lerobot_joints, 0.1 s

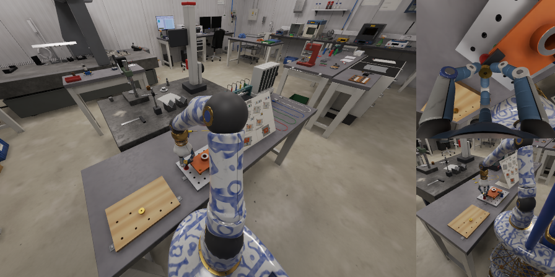R joints 44 21 36 115 -17 48 168, 449 -92 79, 0 -1 -100, -97 -24 0, 20, tips 0 -18 146, 15 9 145, -17 8 146. Torso joints 526. Base. Camera 5 100 686, 57 -45 -68, -62 -79 0
{"j1.pos": 43.7, "j2.pos": 21.3, "j3.pos": 36.1, "j4.pos": 115.3, "j5.pos": -17.1, "j6.pos": 48.2, "j7.pos": 168.4, "grip.pos": 14, "thumb_x.pos": 0.0, "thumb_y.pos": -17.7, "thumb_z.pos": 145.5, "index_x.pos": 14.7, "index_y.pos": 9.3, "index_z.pos": 145.2, "middle_x.pos": -17.1, "middle_y.pos": 8.1, "middle_z.pos": 146.1, "t1.pos": 525.7, "forward.pos": 0.0, "left.pos": 0.0, "turn_left.pos": 0.0}

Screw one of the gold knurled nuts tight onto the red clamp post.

{"j1.pos": 42.5, "j2.pos": 21.2, "j3.pos": 34.6, "j4.pos": 115.3, "j5.pos": -16.5, "j6.pos": 48.0, "j7.pos": 161.8, "grip.pos": 14, "thumb_x.pos": 0.0, "thumb_y.pos": -18.2, "thumb_z.pos": 145.2, "index_x.pos": 15.7, "index_y.pos": 10.3, "index_z.pos": 145.2, "middle_x.pos": -18.1, "middle_y.pos": 8.1, "middle_z.pos": 146.1, "t1.pos": 525.3, "forward.pos": 0.2, "left.pos": -0.2, "turn_left.pos": 0.0}
